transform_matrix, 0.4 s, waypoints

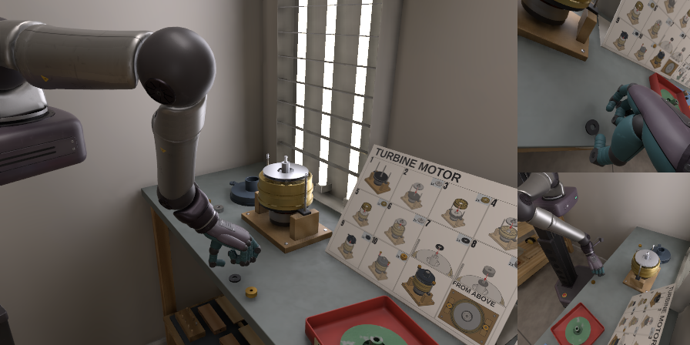R 374 -217 35, 1 1 -100, 73 -68 0, 25, tips 16 19 106, 16 75 107, 7 44 74, -9 40 66, -21 39 60. Base. Camera -192 -754 572, 72 59 -37, 63 -78 -1
matrix: 0.679 0.734 0.009 0.374 0.734 -0.679 0.008 -0.217 0.012 0.002 -1.000 0.035; gripper: 0.025; thumb: 0.016 0.019 0.106; index: 0.016 0.075 0.107; middle: 0.007 0.044 0.074; ring: -0.009 0.040 0.066; little: -0.021 0.039 0.060
base: 0.000 0.000 0.000

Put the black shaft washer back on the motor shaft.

matrix: 0.679 0.734 0.009 0.374 0.734 -0.679 0.008 -0.218 0.012 0.001 -1.000 -0.004; index: 0.016 0.075 0.108; middle: 0.006 0.044 0.075
